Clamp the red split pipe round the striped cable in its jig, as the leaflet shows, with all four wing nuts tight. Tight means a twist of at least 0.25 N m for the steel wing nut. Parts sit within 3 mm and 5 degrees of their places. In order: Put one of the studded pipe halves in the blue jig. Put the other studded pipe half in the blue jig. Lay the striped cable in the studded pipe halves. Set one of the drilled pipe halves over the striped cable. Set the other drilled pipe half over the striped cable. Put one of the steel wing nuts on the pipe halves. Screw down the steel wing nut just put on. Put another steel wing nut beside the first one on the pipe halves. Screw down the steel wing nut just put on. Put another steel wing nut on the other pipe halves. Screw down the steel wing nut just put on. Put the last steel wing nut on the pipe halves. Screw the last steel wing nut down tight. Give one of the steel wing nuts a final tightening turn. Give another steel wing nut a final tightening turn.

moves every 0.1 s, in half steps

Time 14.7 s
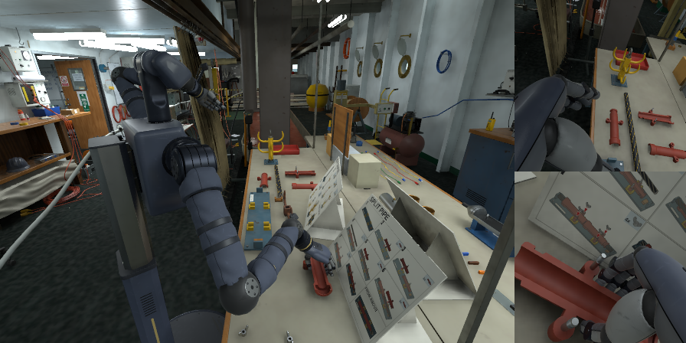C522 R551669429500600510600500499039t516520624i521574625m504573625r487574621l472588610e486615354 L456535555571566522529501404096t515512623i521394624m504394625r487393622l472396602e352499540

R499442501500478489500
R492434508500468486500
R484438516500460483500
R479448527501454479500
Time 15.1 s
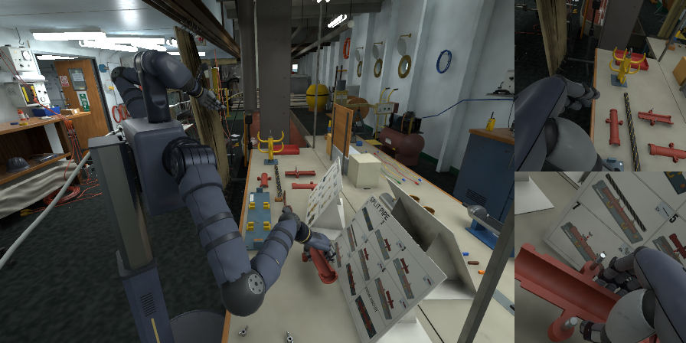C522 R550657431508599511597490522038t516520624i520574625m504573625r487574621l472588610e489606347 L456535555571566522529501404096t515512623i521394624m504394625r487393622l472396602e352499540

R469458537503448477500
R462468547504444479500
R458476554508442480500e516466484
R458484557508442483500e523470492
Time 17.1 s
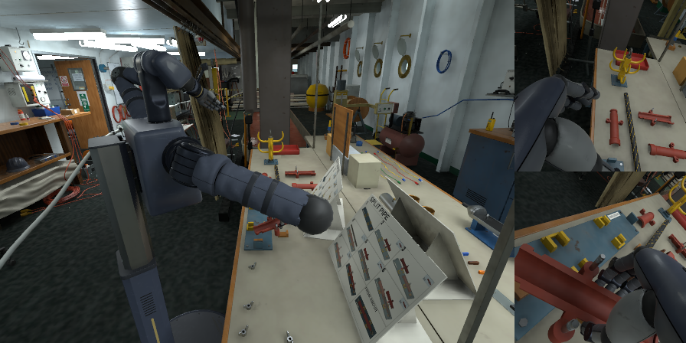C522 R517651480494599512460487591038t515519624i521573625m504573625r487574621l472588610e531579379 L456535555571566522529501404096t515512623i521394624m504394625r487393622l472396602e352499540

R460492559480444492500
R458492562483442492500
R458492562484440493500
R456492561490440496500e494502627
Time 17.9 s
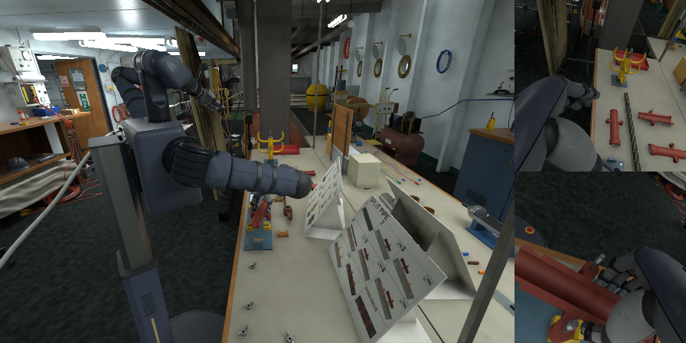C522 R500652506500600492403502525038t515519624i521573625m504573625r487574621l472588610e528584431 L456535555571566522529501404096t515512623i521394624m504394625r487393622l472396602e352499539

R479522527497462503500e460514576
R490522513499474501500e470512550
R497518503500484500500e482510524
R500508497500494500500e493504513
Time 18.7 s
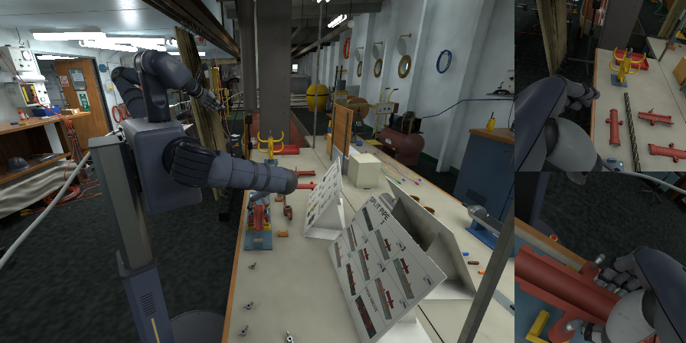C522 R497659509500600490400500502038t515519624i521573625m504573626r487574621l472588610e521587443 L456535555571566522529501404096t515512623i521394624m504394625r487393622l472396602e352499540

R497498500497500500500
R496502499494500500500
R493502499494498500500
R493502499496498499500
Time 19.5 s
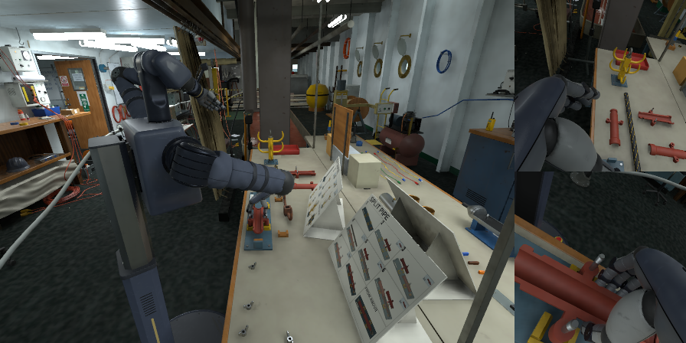C522 R496663509500599486400501502038t515519624i521573625m504573626r487574621l472588610e518589446 L456535555571566522529501404096t515512623i521394624m504394625r487393622l472396602e352499540

R500504500
R499504501
R499504501
R499504499
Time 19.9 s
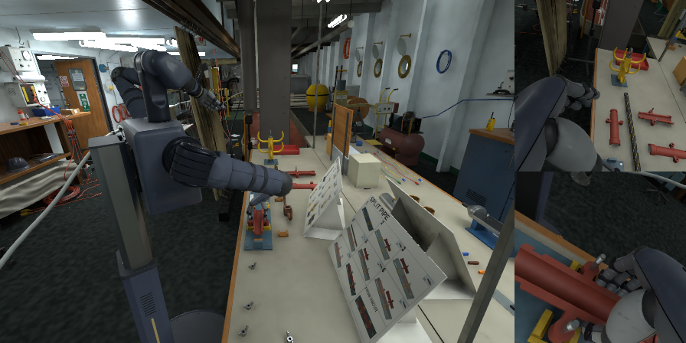C522 R496666509501599486400501501038t515519624i520573625m504573626r487574621l472588610e517590446 L456535555571566522529501404096t515512623i521394624m504394625r487393622l472396602e352499540

R499504499
R499504499
R500502500
hold
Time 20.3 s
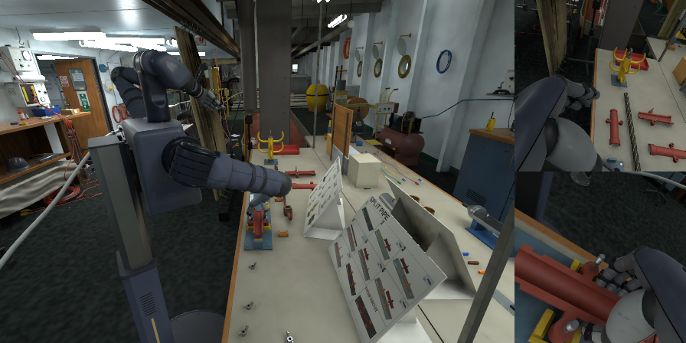C522 R496667509500599487400500501038t515519624i521573625m504573626r487574621l472588610e516591447 L455535555571566522529501404096t515512623i521394624m504394625r487393622l472396602e352499540

R500494500
hold
hold
hold
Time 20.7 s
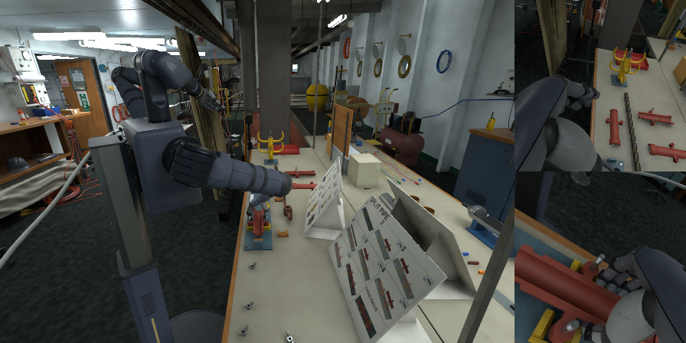C522 R496667509500599486400500501038t515519624i521573625m504573626r487574621l472588610e516591446 L456535555571566522529501404096t515512623i521394624m504394625r487393622l472396602e352499540

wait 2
R500492500t503530491i500484496m501491497r500497500
R500498500t502523495i500488498m501493498r500498500
Rt500508499i500496499m500498499r500499500l500501500
Rt500499500i500501500m500501500r500501500
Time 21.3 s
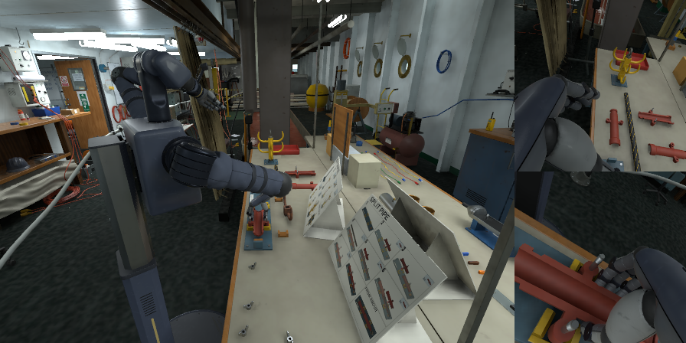C522 R496667509500599487400500501039t515519624i521573626m504573626r487574622l472588610e516591446 L456535555571566522529501404096t515512623i521394624m504394625r487393622l472396602e352499540

Rt500498500i500502500m499502500r500502500l500502499
Rt500497500i500503500m500503500r500504500l500503499
Rt500498500i500504500m500504500r500504500l500504499
R499498499t500491500i500512500m500511500r500512500l500510496
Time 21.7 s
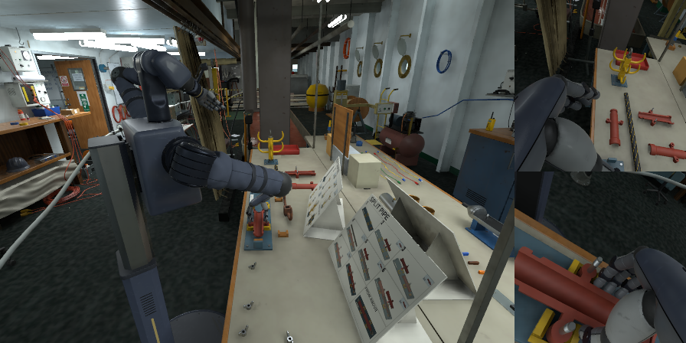C522 R496666509501599487400501501048t515514625i521577626m504577626r487578622l472592608e516591447 L456535555571566522529501404096t515512623i521394624m504394625r487393622l472396602e352499540

Rt500490500i500510500r500509500
Rt500494500i500506500l500505498
Rt500499500l500499500
Rl500496502
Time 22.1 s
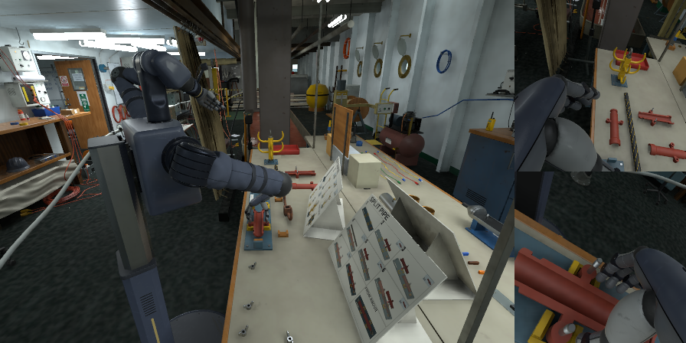C522 R496666509501599487400501501065t515506625i521586626m504586626r487586622l472598606e516591446 L455535555571566522529501404096t515512623i521394624m504394625r487393622l472396602e352499540

R501498499l500495502
R501494499l500496502
R500494500l500494502
Rl500495502
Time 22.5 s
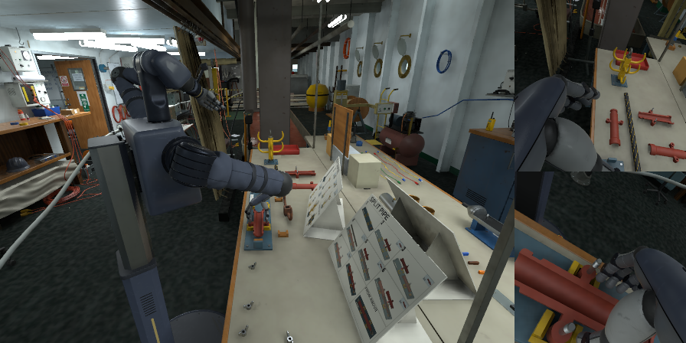C522 R496666509501599487400501501064t515507625i521586626m504586626r487586622l472592608e517591446 L455535555571566522529501404096t515512623i521394624m504394625r487393622l472396602e352499540

hold
hold
R500488500
R500472500t500501500l500501500
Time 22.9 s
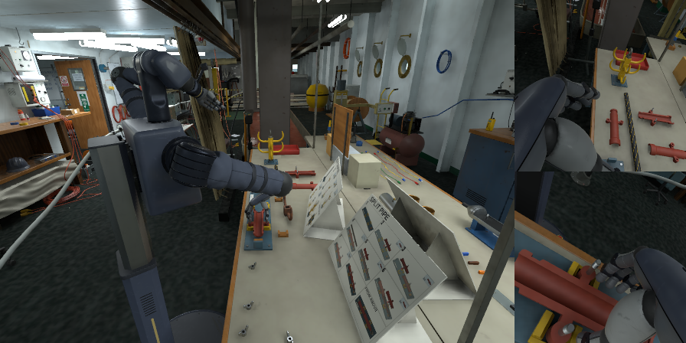C522 R496665509501599486400501501064t515507625i521586626m504586626r487586622l472589609e517590446 L455535555571566522529501404096t515512623i521394624m504394625r487393622l472396602e352499540

R508454500501504499500
R518442501504508499500t500499500i500501500m500501500r500501500
R531446500513520496500
R542460500518532493500e544476436
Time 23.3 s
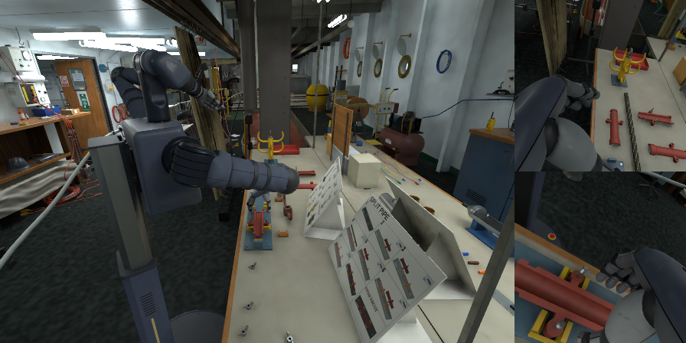C522 R500654510502600491400503509065t515507625i521586626m504587626r487587622l472589609e523585440 L455535555571566522529501404096t515512623i521394624m504394625r487393622l472396602e352499540

R558470499523540494500e542480426
R569476501524546496500
R579480503520554497500
R583484504514558503500
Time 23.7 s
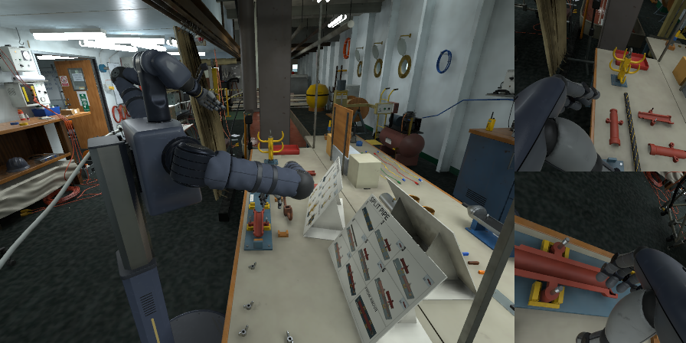C522 R515648510505600506410502544065t515507625i521587626m504587626r487587622l472589609e531583424 L456535555571566522529501404096t515512623i521394624m504394625r487393622l472396602e352499540

R588486506507558507500
R589486507497556511500e507490482
R585488508490554516500e504486501
R578488510486550517500e501486516
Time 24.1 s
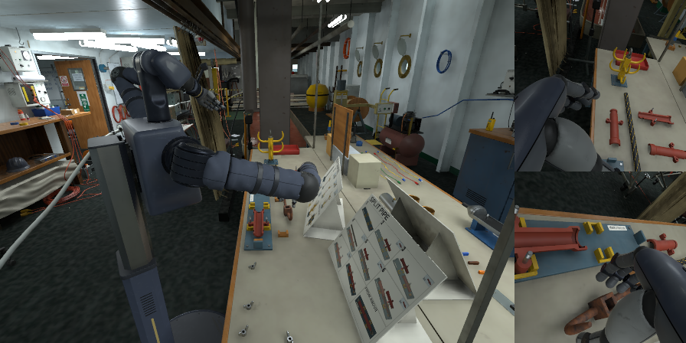C522 R534645512499600504437497578065t515506625i521587626m504587626r487587622l472589609e533581419 L456535555571566522529501404096t515512623i521394624m504394625r487393622l472396602e352499540

R562490508484542516500
R549492507484532513500
R535494504489520508500
R518496501494512503500
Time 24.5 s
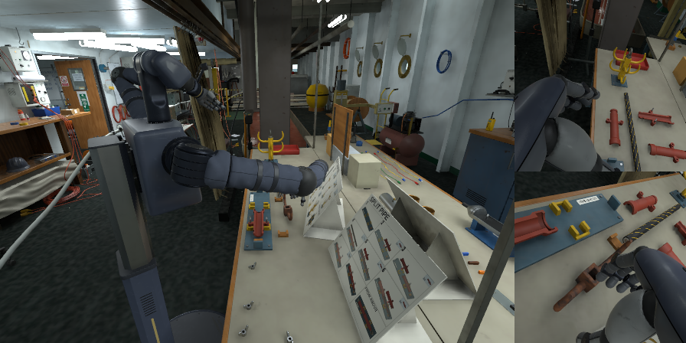C522 R545643513488599494459500591065t515506625i521587626m504587626r487587622l472589609e532579425 L456535555571566522529501404096t515512623i521394624m504394625r487393622l472396602e352499540

R508500500497506500500
hold
hold
hold
B500500503
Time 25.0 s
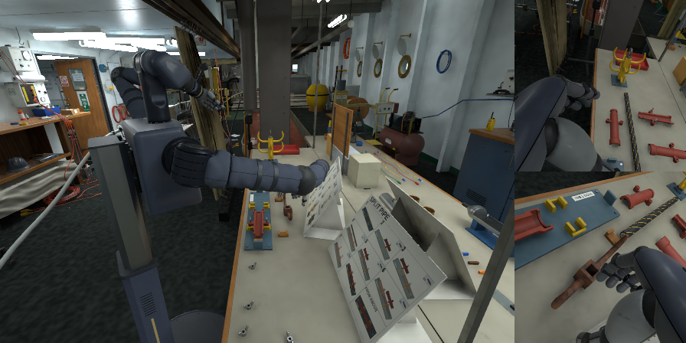C522 R546643513488599493461502592065t515506625i521587626m504587626r487587622l472589609e532579425 L456535555571566522529501404096t515512623i521394624m504394625r487393622l472396602e352499540

B500500511
B500500524
R497498503 B500500537
L494500503 B500500547
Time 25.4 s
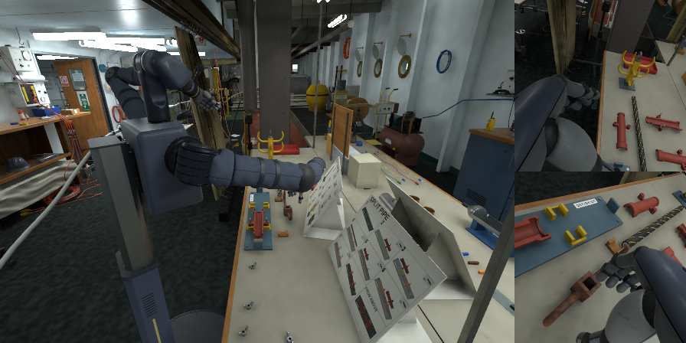C522 R541643522489599493455501590065t515506625i521587626m504587626r487587622l472589609e533579433 L448535557570566527536501407096t515512623i521394624m504394625r487393622l472396602e345499535

B500500556
R499500501 B500500564
R497500500 B500500570
B500500574
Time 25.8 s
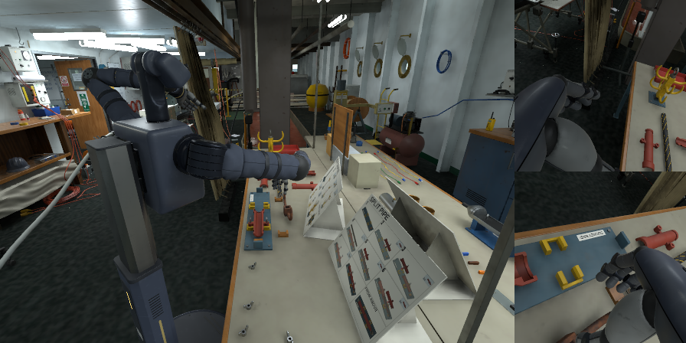C522 R522643545490599491439502579065t515506625i521587626m504587626r487587622l472589609e532579457 L425535563563566540553501415096t515512623i521394624m504394625r487393622l472396602e328499521

B500500575
B500500575
B500500573
B500500568
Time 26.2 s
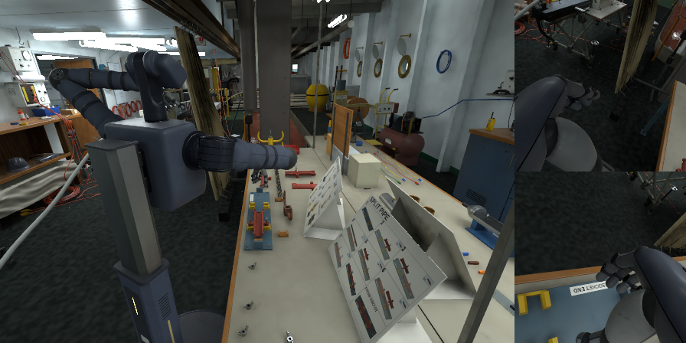C522 R495643568493599489423502563065t515506625i521587626m504587626r487587622l472589609e525579484 L396535563553566553571501429096t515512623i521394624m504394625r487393622l472396602e311500500

B500500561
B500500553
B500500543
R503500500 B500500532
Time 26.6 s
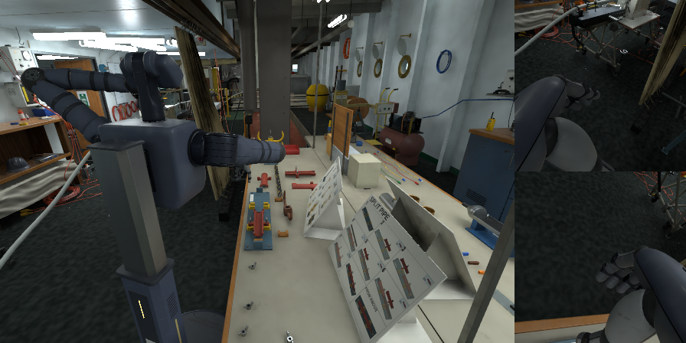C522 R473643580495599488413502550065t515506625i521587626m504587626r487587622l472589609e516579502 L376535558543566561581501442096t515512623i521394624m504394625r487393622l472396602e303500483

B500500520
R504500499
L506500500 B505500501
B514500500
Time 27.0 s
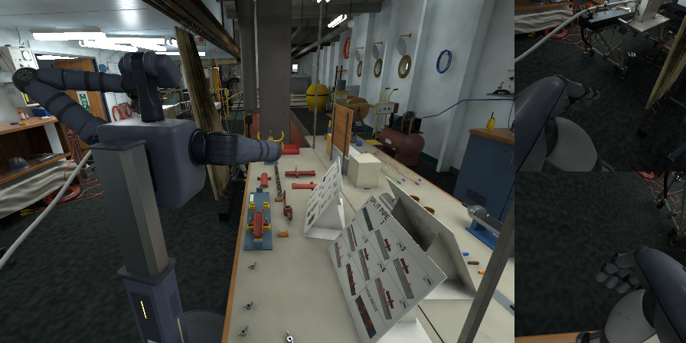C522 R468643583495599488411502546065t515506625i521587626m504587626r487587622l472589609e514579507 L372535557541566563584501445096t515512623i521394624m504394625r487393622l472396602e302499480

B525500500
R501504507499500501500 B534500500
L501504513 B543500501
R501504504 B550500501
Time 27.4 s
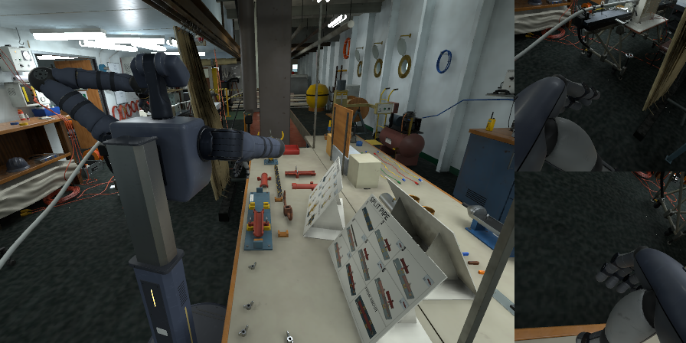C522 R472643597495599488411501546065t515506625i521587626m504587626r487587622l472589609e518579520 L376535571541566563584501445096t515512623i521394624m504394625r487393622l472396602e306499493

B556500501
B561500502
B565500502
B567500502
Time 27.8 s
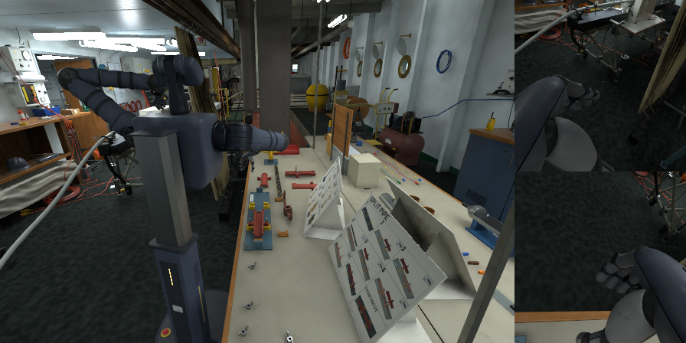C522 R480643622495599487411501546065t515506625i521587626m504587626r487587622l472589609e526579546 L384535596540566563584501445096t515512623i521394624m504394625r487393622l472396602e314499518

B567500502
B566500502
B563500501
B559500501
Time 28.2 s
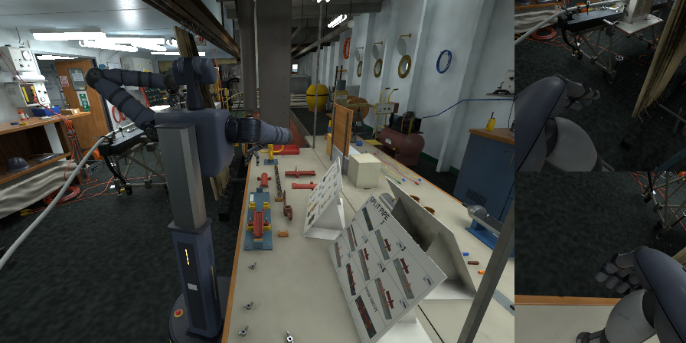C522 R488643651495599487411501546065t515506625i521587626m504587626r487587622l472589609e534579574 L392535625540566563584501446096t515512623i521394624m504394625r487393622l472396602e322499546

B553500501
B546500501
B538500501
B529500501
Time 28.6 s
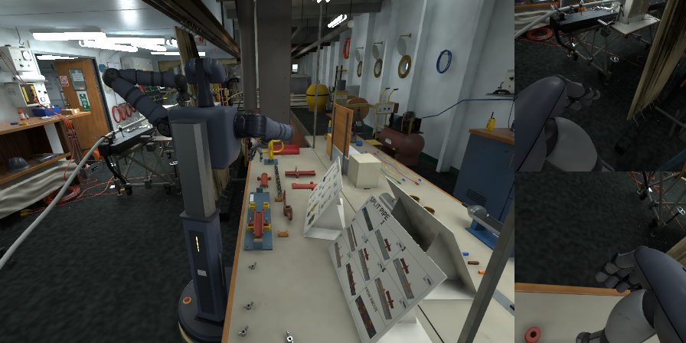C522 R493644671495599487411501545065t515506625i521587626m504587626r487587622l472589609e539579595 L397535645540567563584501446096t515512623i521394624m504394625r487393622l472396602e328499565

B520500500
B510500500
hold
hold
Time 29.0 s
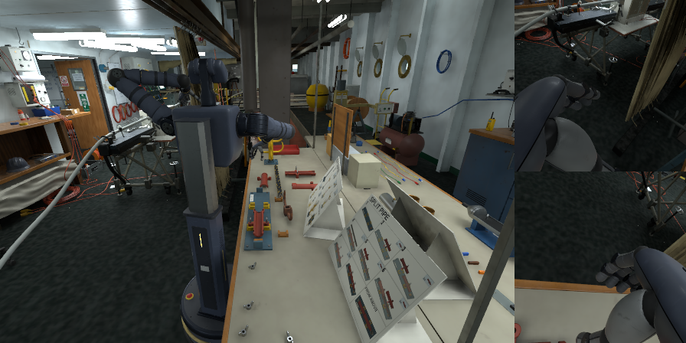C522 R494643676495599487411501545065t515506625i521587626m504587626r487587622l472589609e541579600 L399535650540567563584501446096t515512623i521394624m504394625r487393622l472396602e329499570

hold
hold
hold
R501502504503502500500
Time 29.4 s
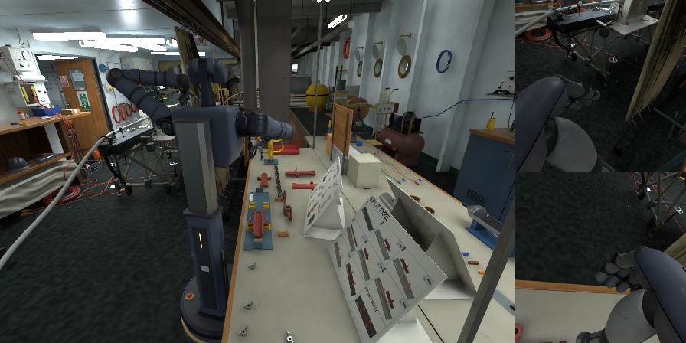C522 R494643676495599487411501545065t515506625i521587626m504587626r487587622l472589609e541579600 L398535649540566563584501446096t515512623i521394624m504394625r487393622l472396602e329499570

R506500503507504499500
R521500496516510496500
R541504490525516492500
R558506487534524492500
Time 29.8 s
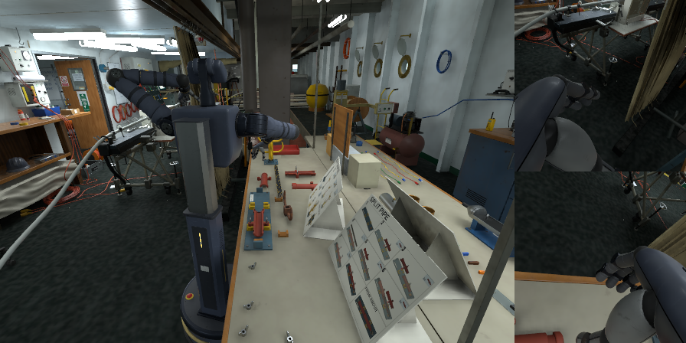C522 R499644676498600499414499552065t515506625i521587626m504587626r487587622l472589609e549579594 L398535649540566563584500446096t515512623i521394624m504394625r487393622l472396602e329499570

R568506486538528493500
R572506484537530494500e566490428
R574506486534530497500e554490435
R575506487531530500500
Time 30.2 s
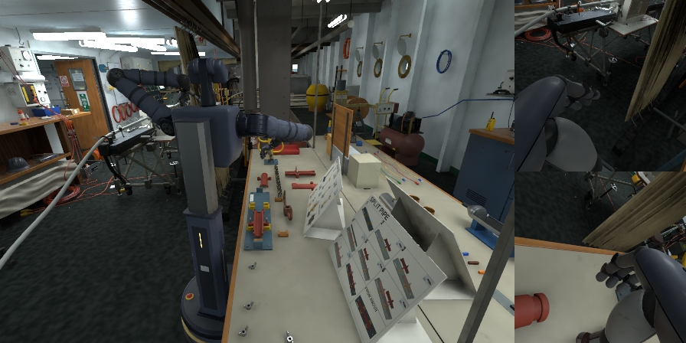C522 R515645674506596526428486568065t515506625i521587626m504587626r487587622l472589609e563577578 L399535649540566563584501446096t515512623i521394624m504394625r487393622l472396602e329499570

R576508486525530503500
R588510486518534507500
R600510487511538511500
R612508487500540517500
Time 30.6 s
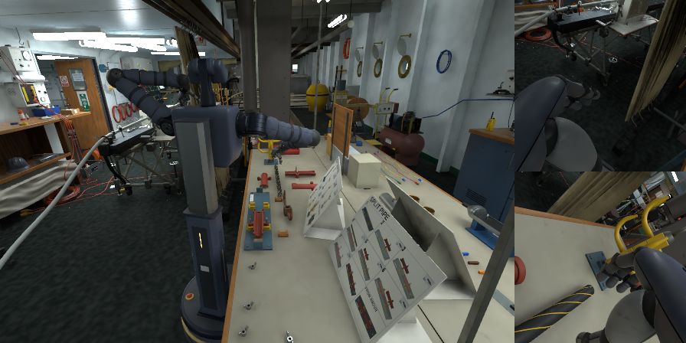C522 R534647671509592538449472581065t515506625i521587626m504587626r487587622l472589609e570582564 L398535649540566563584501446096t515512623i521394624m504394625r487393622l472396602e329499570

R615508490490542521500
R603506493483538523500
R591508494477534520500
R582506497475530520500
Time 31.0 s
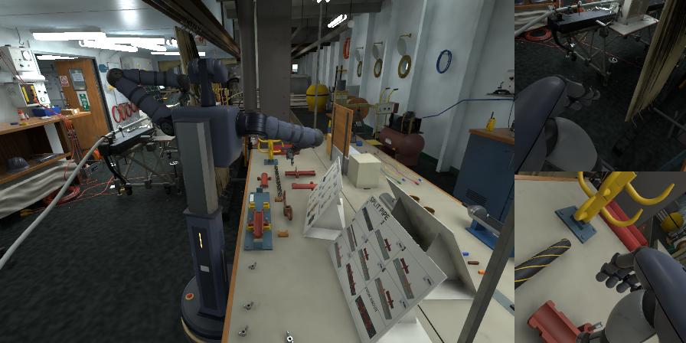C522 R557648669503597525479476595065t515506625i521587626m504587626r487587622l472589609e572579560 L398535649540566563584501446096t515512623i521394624m504394625r487393622l472396602e329499570

R578510496472528520500
R574514497470528518500
R564520499473524516500
R540526500482516510500
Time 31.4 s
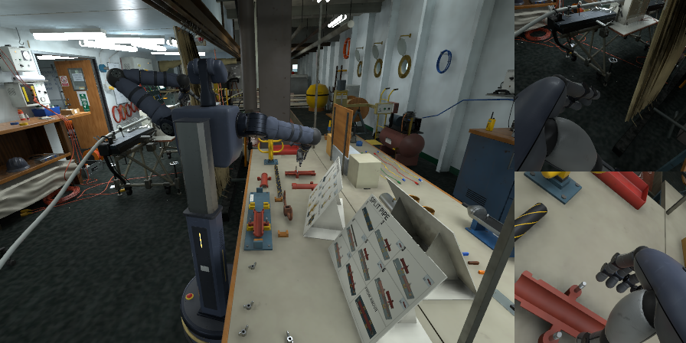C522 R573652667491600504501496600065t515506625i521587626m504587626r487587622l472589609e569579566 L398535649540566563584501446096t515512623i521394624m504394625r487393622l472396602e329499570

R516530499490508504500
R504518499
hold
hold
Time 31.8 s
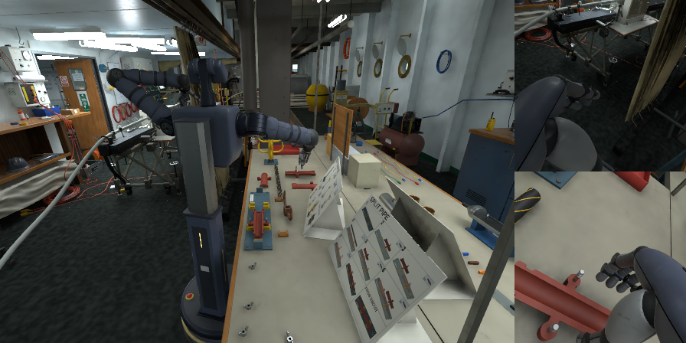C522 R575656667489599500505500600065t515506625i521587626m504587626r487587622l472589609e567581569 L398535649540566563584501446096t515512623i521394624m504394625r487393622l472396602e329499570

R500500500
hold
hold
R499500501
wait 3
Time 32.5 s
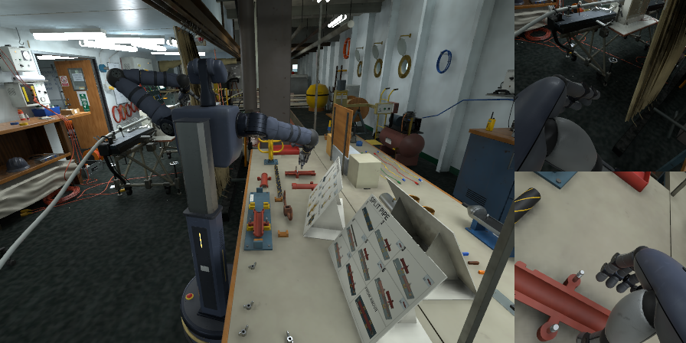C522 R575656667490599500505500600065t515506625i521587626m504587626r487587622l472589609e567581569 L398535649540566563584501446096t515512623i521394624m504394625r487393622l472396602e329499570

R497510503
R493524504e492506511
R493540504
R497548503
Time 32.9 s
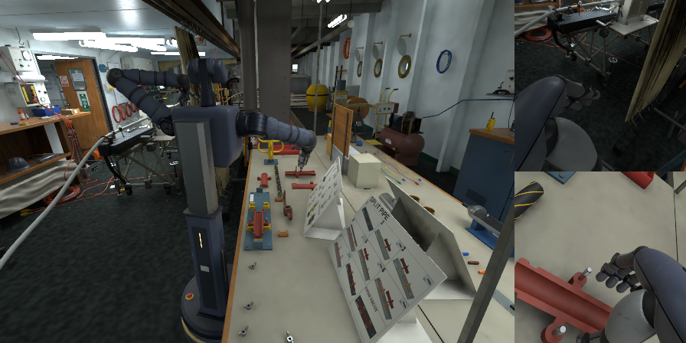C522 R574662668490599500505500600065t515506625i521587626m504587626r487587622l472589609e565583571 L398535649540566563584501446096t515512623i521394624m504394625r487393622l472396602e329499570

R499546499
R500534500
R500526500
R499520499
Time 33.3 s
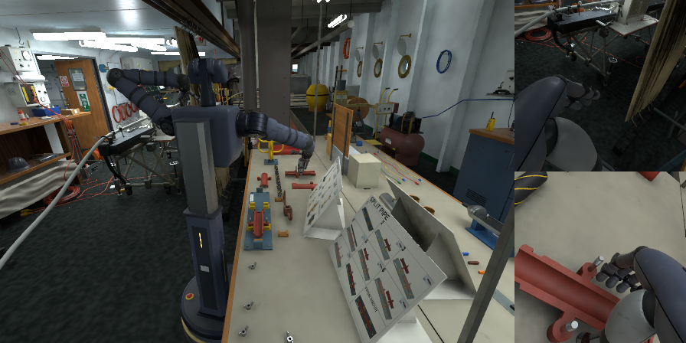C522 R574670668490599500505500600065t515506625i521587626m504587626r487587622l472589609e562589574 L398535649540566563584501446096t515512623i521394624m504394625r487393622l472396602e329499570

R499510499
R500502500
hold
Rt500503500i500496500m500495500r500495500l500497500
Rl500497500
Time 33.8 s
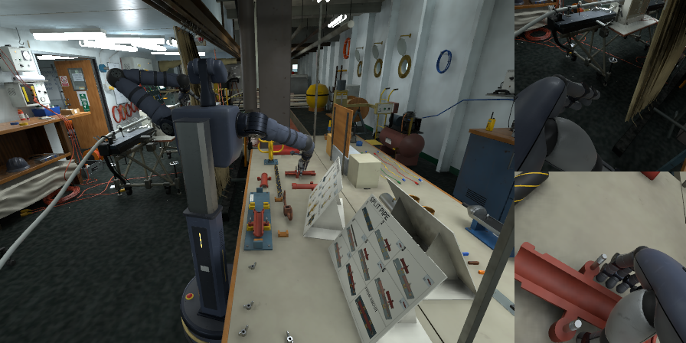C522 R573670668490599500505500600063t515507625i521585626m504585626r487585622l473586610e561589574 L398535649540566563584501446096t515512623i521394624m504394625r487393622l472396602e329499570

Rm500495500r500495500l500498500
Rt500503500i500496500m500495500r500495500l500502499
Rt500503500i500496500m500494500r500495500l499503498
Rt500503500i500496500m500494500r500495500l499506498
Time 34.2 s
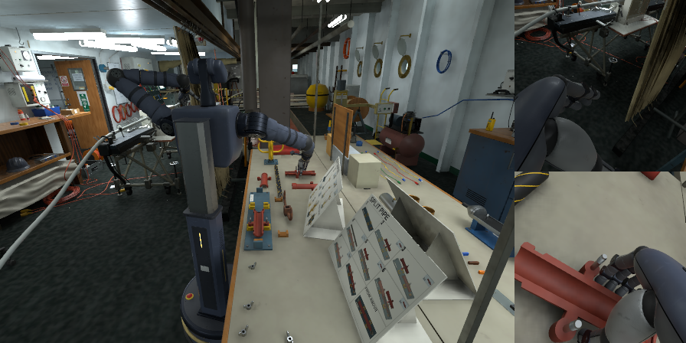C522 R573670668490599500505500600053t515511625i521580626m504578626r487579622l473582611e561589574 L398535649540566563584501446096t515512623i521394624m504394625r487393622l472396602e329499570

Rt500503500i500495500m500494500r500495500l499508498
Rt500504500i500495500m500494500r500495500
Rt500504500i500494500m500494500r500495500
Rt500504500i500494500m500500499r501500500
